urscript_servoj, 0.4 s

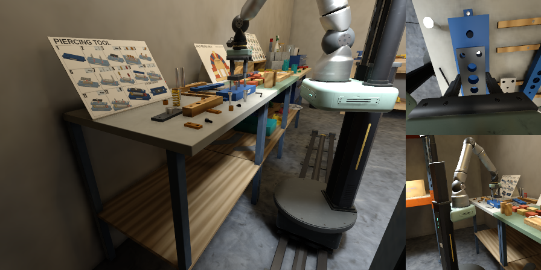R joints -6 19 -10 124 5 37 -76, 446 -20 916, 0 -1 -100, 93 -36 1, 54. Torso joints 506. Base. Camera 421 1015 1020, 18 -91 -38, -98 -19 -3
servoj([-0.1089, 0.3329, -0.1752, 2.1658, 0.0813, 0.6464, -1.3239])
rq_move(130)
set_torso([0.506])
set_base([0.000, 0.000, 0.0000])

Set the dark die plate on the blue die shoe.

servoj([-0.0969, 0.3521, -0.1650, 2.1709, 0.0969, 0.6260, -1.3386])
rq_move(154)
set_base([0.000, 0.000, -0.0001])
